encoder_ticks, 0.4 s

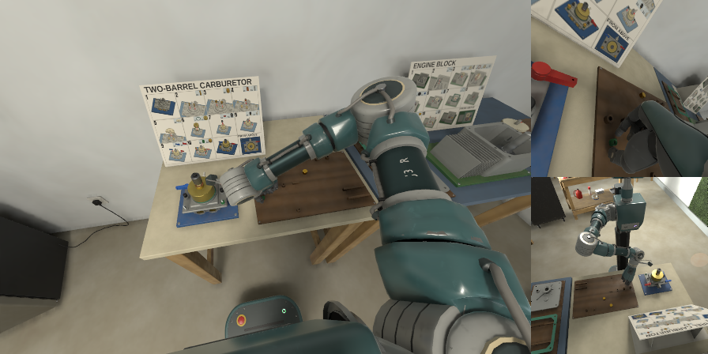R joints 96 22 -120 119 57 -95 129, 451 -64 20, -7 -15 -99, 87 -50 1, 10, tips 14 29 125, 15 64 126, 6 43 74, -10 40 66, -21 39 59. Torso joints 681. Base. Head -10 52. Camera 128 -15 548, 60 -11 -79, -17 -98 0
3145,2304,688,3404,2700,973,3511,10,14,29,125,15,64,126,6,43,74,-10,40,66,-21,39,59,681,0,0,2048,1934,2640

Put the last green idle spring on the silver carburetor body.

3139,2302,685,3400,2694,975,3513,10,14,29,125,14,64,126,6,43,74,-10,41,67,-21,39,59,681,0,0,2048,1934,2640
